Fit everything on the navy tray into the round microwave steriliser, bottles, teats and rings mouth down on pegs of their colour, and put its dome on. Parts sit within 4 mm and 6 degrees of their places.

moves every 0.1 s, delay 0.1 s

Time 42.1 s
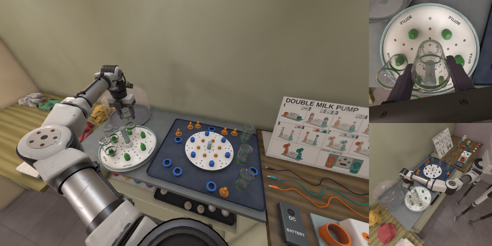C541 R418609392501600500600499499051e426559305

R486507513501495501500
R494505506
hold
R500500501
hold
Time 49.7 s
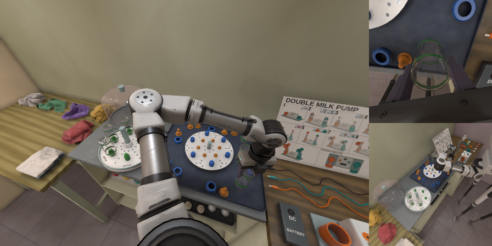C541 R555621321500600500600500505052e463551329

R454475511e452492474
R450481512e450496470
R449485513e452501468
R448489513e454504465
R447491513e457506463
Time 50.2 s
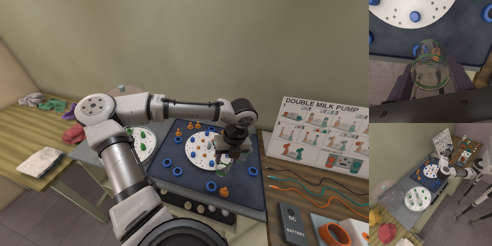C541 R529609327501600500600499505052e437550312

R447493513e461508462
R447494513e465509461
R447495514e468511461
R446496514e473511462
R446498513e477511463
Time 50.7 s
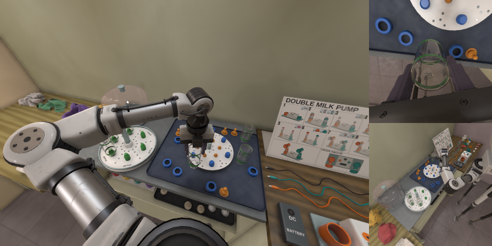C541 R500606334501600500600499505052e418556291

R447498513e481510466
R447499513e484510468
R447500513e487510471
R446501513e490508474
R446501514e492506477
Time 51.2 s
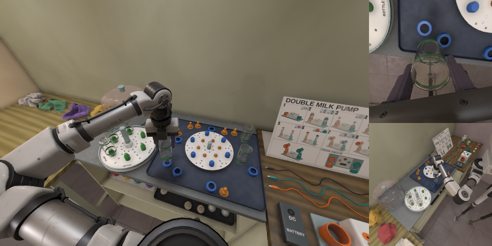C541 R468605342500600500600500505052e410561274

R447502513e493507479
R447503513e495507484
R447504514e496506487
R447505513e497506490
R450507513e498506494
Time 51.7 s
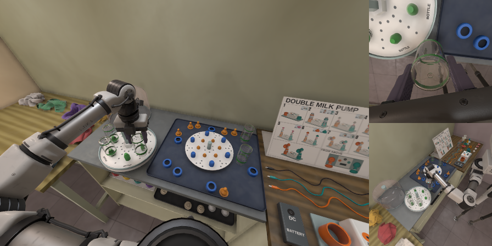C541 R438607349500600500600500505052e407565265

R455508512e499505497
R467509509e499504499
R480508505
R491504503
hold
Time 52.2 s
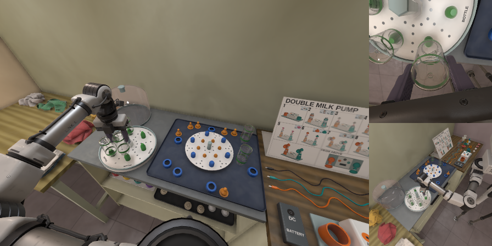C541 R423611353500600500600500505052e407568265

hold
R501500500
hold
hold
R501506499
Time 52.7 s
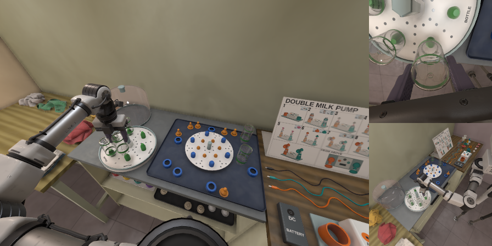C541 R423611353500600500600500505052e407568265

R502512499
R501517500
R501520500
R500521500
R500519500e499507498
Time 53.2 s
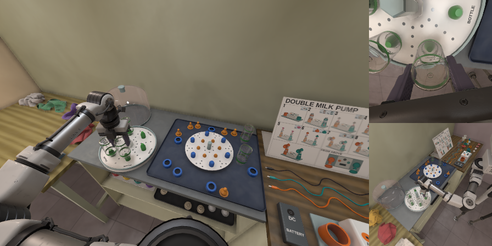C541 R423620353500600500600500506052e406573264

R500514500
R500509499500500500510
R500504500
hold
hold
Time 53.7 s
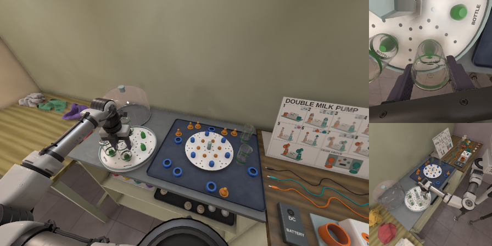C541 R423625353500600500600500505062e406575264

hold
hold
hold
hold
hold
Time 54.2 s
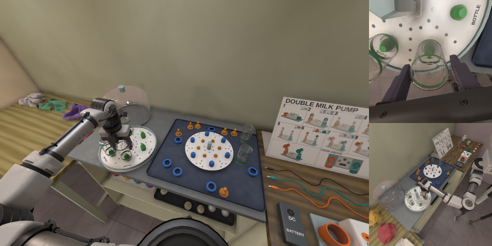C541 R423625353500600500600500505062e406575264

hold
hold
R500493500
R501483500
R506472500
R514466500e502482505
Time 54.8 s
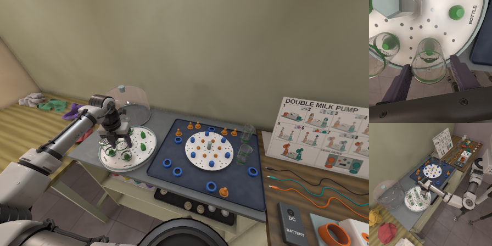C541 R424618353500600500600500506062e406572264

R530473500e503484509
R545485499e503491511
R553493499e504493515
R554496500500500500505e505493518
R554498500e507496523
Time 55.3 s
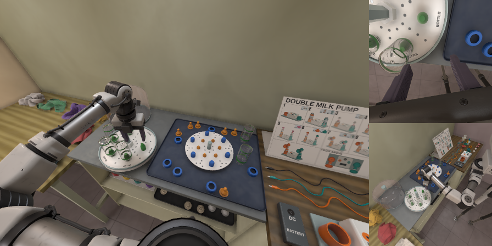C541 R447609352499600501600501505062e409565272

R554499499e508498525
R554500499e510496527
R554500499e513494530
R553501499e515494531
R553501500e517496533
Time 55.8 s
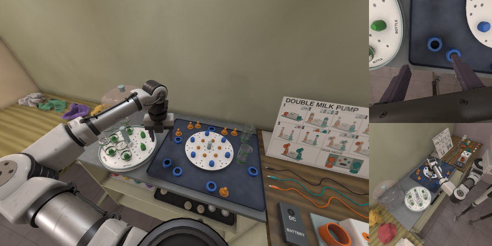C541 R477609352499600501600501506067e415562287

R554502500e520494534
R554502500
R554502499
R554503499
R553504499e531495534
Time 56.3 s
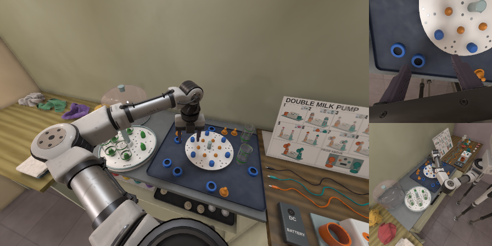C541 R506610352500600500600500505067e428560307

R553504500e533494532
R554503500e537496532
R554504499e539498530
R554505499e542499528
R553505499e545500526
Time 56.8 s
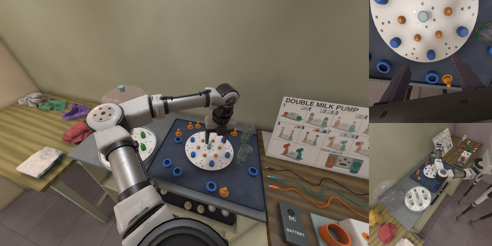C541 R536612351500600500600500505067e449558324

R553505500e545501523
R553507500e546502520
R550509499e544502516
R545508499
R533508500
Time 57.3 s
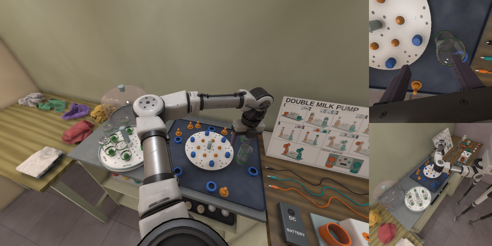C541 R563616351500600500600500505067e474559335

R520508500
R509505500
hold
hold
hold
R499505501
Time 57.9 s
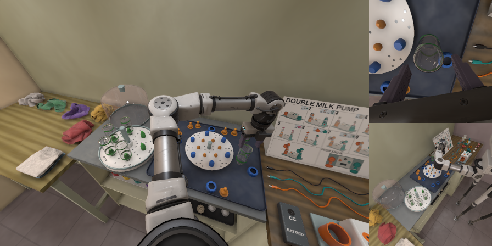C541 R569618351500600500600500505067e479560336

R498512502500500500493
R498519501
R499522501e498509501
R500520500500500500493e500507501
R500514500500500500493
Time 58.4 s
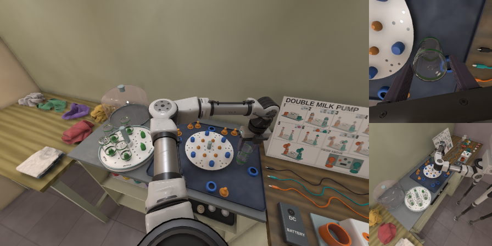C541 R568628352500600500600500506056e479565337

R501507500500500500493
R500502500500500500493
R500502500
R500502500500500500493
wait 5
R500495500
R500485500
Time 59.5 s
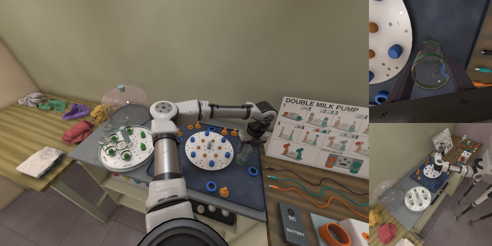C541 R568629352500600500600500505052e479565337

R498470501
R493460502e494480496
R479462506e480479492
R464470511e468485489
R455478514e462492487
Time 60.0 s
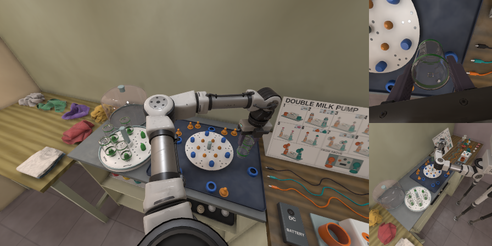C541 R562612354501600501600499505052e471557334

R452484514e460494485
R450489514e461498484
R449492514e461500482
R449494515e464501481
R450495516e466501480
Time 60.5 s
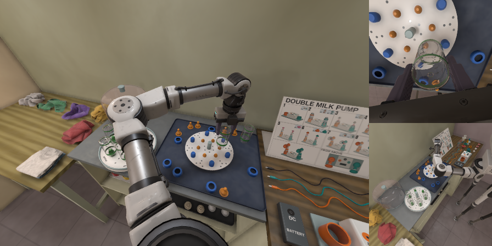C541 R532605362501600500600499505052e450556324

R450496515e469502480
R449497515e471503480
R449498515e473505480
R449499515e476503480
R449500515e478502480
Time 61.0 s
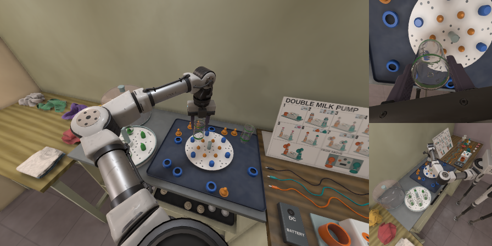C541 R507603369501600500600499505052e435558313

R449500515
R449501515
R450502515e485504484
R450502515e487503485
R449502515e489503487
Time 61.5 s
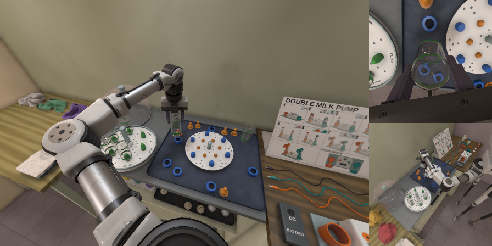C541 R479604378500600500600500505052e426560304

R449503515500500500500e491505490
R449504515e493504492
R450506515e496503496
R450506515e497503496
R453507514e499505500
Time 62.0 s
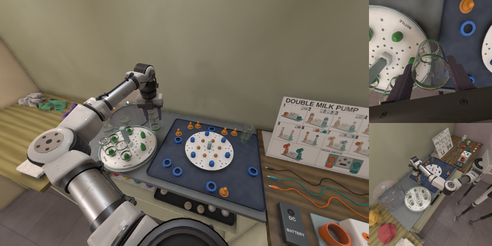C541 R452606386501600500600499505052e423562301

R458508512e500505501
R470509509e501505503
R481508506e501502502
R491504503e500501499
hold
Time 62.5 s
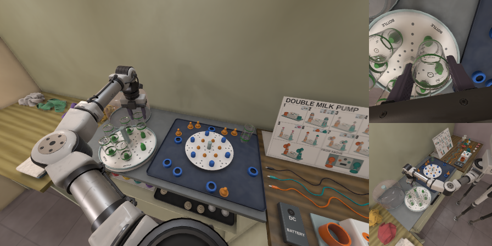C541 R434610391500600500600500505052e423564302

hold
R501500500
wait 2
R500506500
R500512501
R500518501
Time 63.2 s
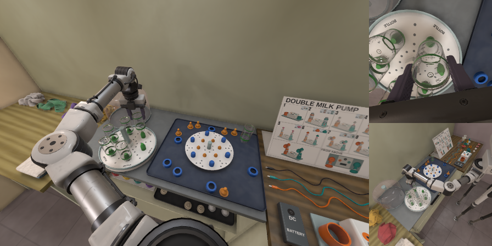C541 R434612391500600500600500505052e423566302

R500521500
R500521499
R500518500
R500514500
R500509500500500500510
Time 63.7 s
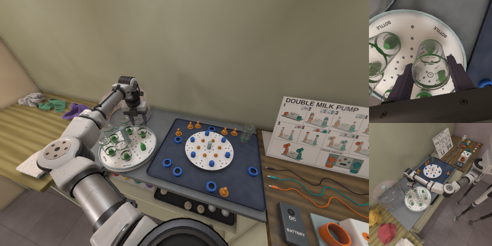C541 R434623391500600500600500505052e422571301

R501504500500500500509
hold
hold
hold
hold
hold
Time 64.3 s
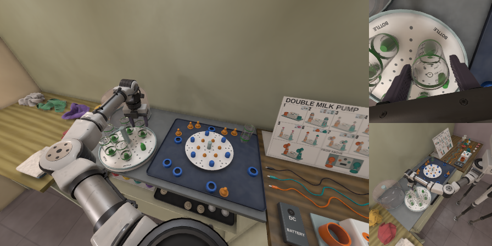C541 R434624391500600500600500505061e422572301

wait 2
R499492500e500493499
R501483500e501488500
R506472500e503484502
R515466500e504484502
R531473499e505487504
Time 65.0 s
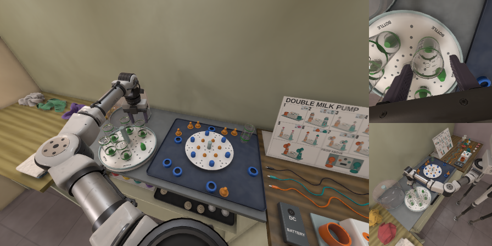C541 R437613391500600501600500505061e423566302

R547486498e507492507
R554494498e509495510
R555496498500500500506e511497513
R555498498e513499515
R555499498e515498516
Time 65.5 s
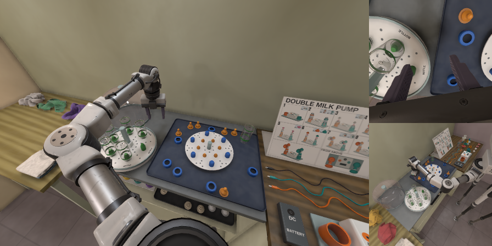C541 R468608390500600501600500506062e428563308

R555500498e517498517
R555501498e519498518
R555501498e521499519
R554501498e524501521
R555502498e526499520
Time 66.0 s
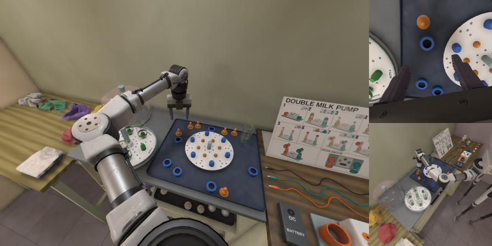C541 R495609389500600501600500506067e439562318

R555503498e528500520
R554503498e530501520
R554502498e532501519
R554503498e535498518
R555504498
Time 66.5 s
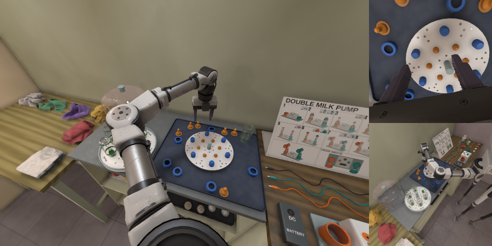C541 R528610388500600500600500506067e457562329

R555504498
R555504498e542502515
R554505498e542501512
R554505498e544501510
R554506498e546504508
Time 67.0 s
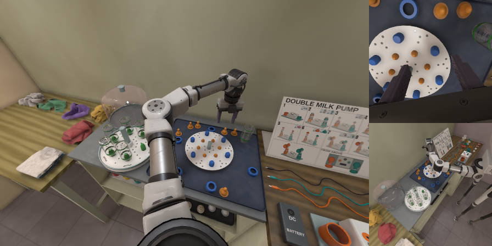C541 R555613387500600500600500506067e480563337

R554507498e547504505
R551509498e548504503
R546509498e543505500
R534509498e532505499
R521508499
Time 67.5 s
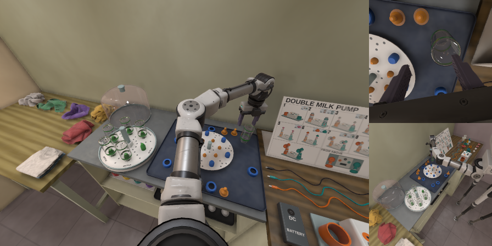C541 R580617386500600500600500505067e503565338

R509505500
hold
R500500500
hold
R501500501
R502504503
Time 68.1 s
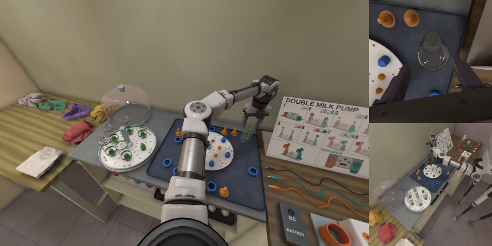C541 R583618386501600500600499506067e506566338

R504509504
R504517504
R502523502500500500493
R501522501
R500515500
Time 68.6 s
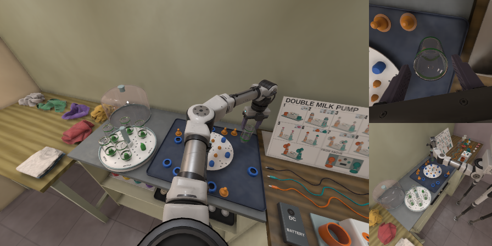C541 R584627387501600500600499505067e508571338

R500507500
R500502500500500500493
hold
R500500500500500500493
hold
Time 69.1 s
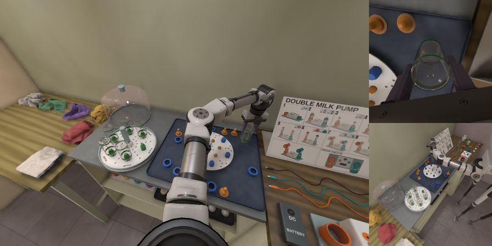C541 R584629387501600500600499505052e508572338

R500500500500500500493
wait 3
R500492500
R498483500e497488499
R488473499
R476468497
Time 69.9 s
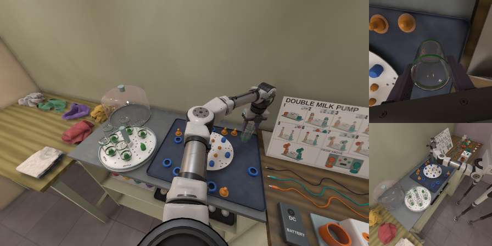C541 R584624387501600500600499505052e506568338

R464469496
R456475494e454486499
R451481494e450486496
R449485493
R447488494
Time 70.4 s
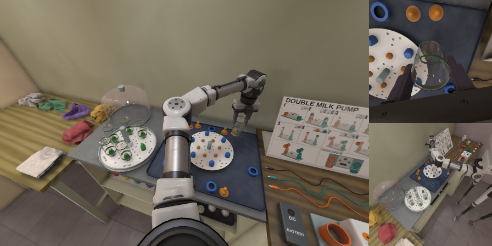C541 R562611384501600501600499505052e481561337

R447490494
R447492493e454495486
R447493493e455494483
R447494493e458497482
R447495493e458499479
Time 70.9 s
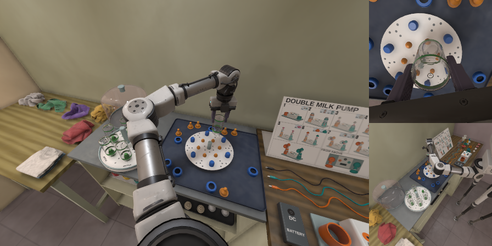C541 R530606380501600501600499505052e456559328

R447496493e461500478
R447497494e463500476
R447498494
R447498493
R447499493e469503473
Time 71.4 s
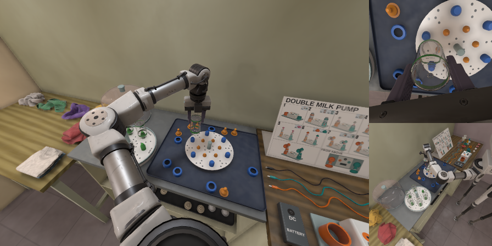C541 R504604377501600501600499505052e436560315

R447500493e471503472
R447501493e473503471
R447501493e475503470
R447502494e478503471
R447503494e481504473
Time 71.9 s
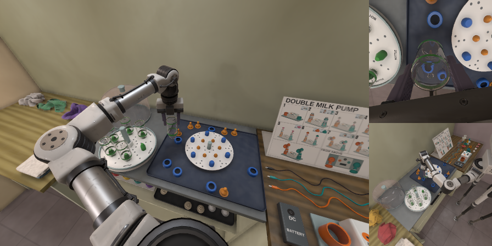C541 R472604373500600501600500505052e421562299

R447504493e482504472
R448505493
R451507494
R456509495
R468510496e493505486
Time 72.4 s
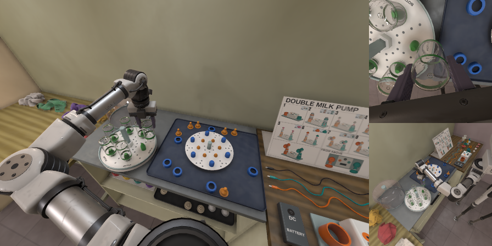C541 R445608369500600501600500505052e413566285

R481510497e496503492
R492506499e498502496
Re500499500
hold
R500499500
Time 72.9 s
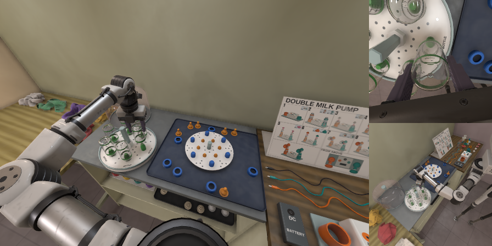C541 R439611368500600500600500505052e412567283

hold
hold
R500506500
R501512501
R500518501
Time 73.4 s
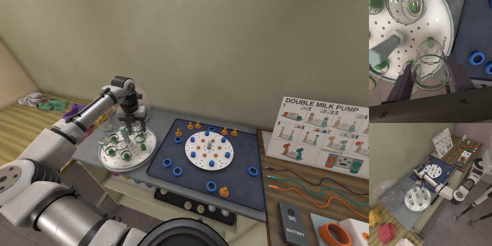C541 R439614369500600501600500505052e412568283

R500521500
R500521499
R500518500
R500514500
R500509500500500500510
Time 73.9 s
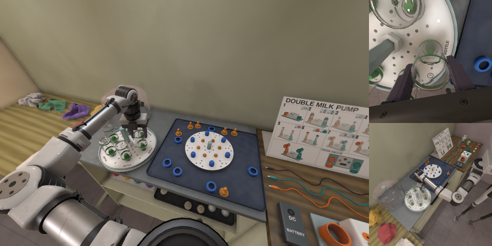C541 R439623369500600500600500505052e412574283

R500504500
R500501500
hold
hold
hold
R500493500
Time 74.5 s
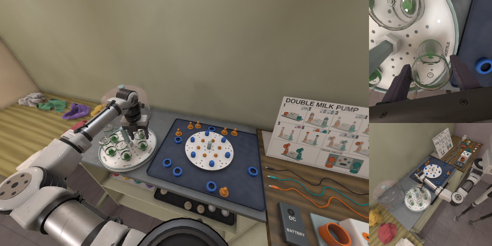C541 R439624369500600500600500505062e412575283

R501484500e500488499
R504472500500501500500
R510466500500504500500
R526475500500510500500
R542489500500515500493e507493514
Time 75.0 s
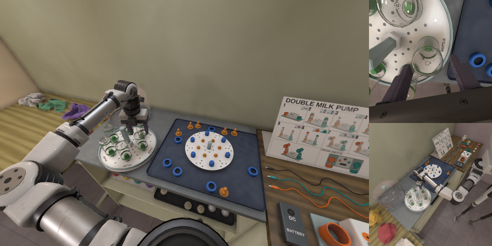C541 R445611369500600501600500498062e413568285

R549498500500517500500e509497518
R549502500500517500500e511499521
R549505500500517500493e512502522
R549506500500518500493e514503524
R550507500500518500493e515503524
